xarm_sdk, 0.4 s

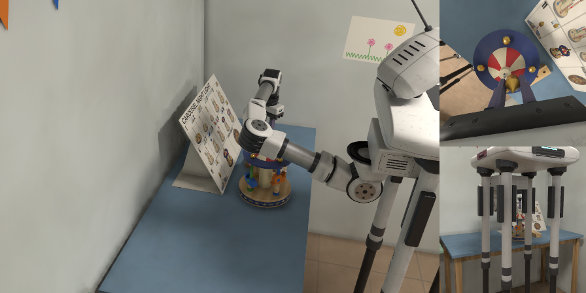R 577 -373 1100, 0 0 -100, 85 -52 0, 27. Base. Camera 462 1148 1912, 17 -84 -51, -98 -21 3
arm.set_servo_cartesian([576.5, -373.4, 1099.5, -180.0, 0.1, 58.5])
arm.set_gripper_position(212)
base.move(0.0, 0.0, 0.0)

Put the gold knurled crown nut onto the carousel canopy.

arm.set_servo_cartesian([570.5, -376.6, 1099.5, -180.0, 0.3, 58.7])
arm.set_gripper_position(0)
